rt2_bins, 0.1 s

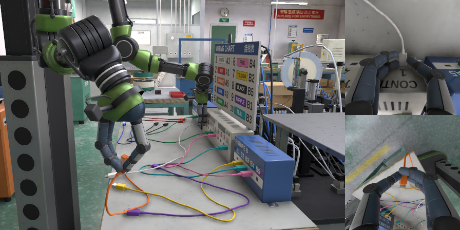R 335 -479 172, -1 1 -100, -97 24 1, 1, tips 0 -10 143, 12 1 141, -12 16 147. L 451 337 61, 0 1 -100, -19 98 1, 15, tips 0 17 144, 12 -16 145, -12 -14 146. Base. Camera 497 -981 383, -13 97 -22, 99 13 0

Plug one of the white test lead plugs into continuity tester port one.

0 128 128 128 128 128 128 255 128 128 128 128 128 128 128 128 128 127 128 133 128 128 128 229 128 128 128 128 128 128 128 128 128 128 128 128
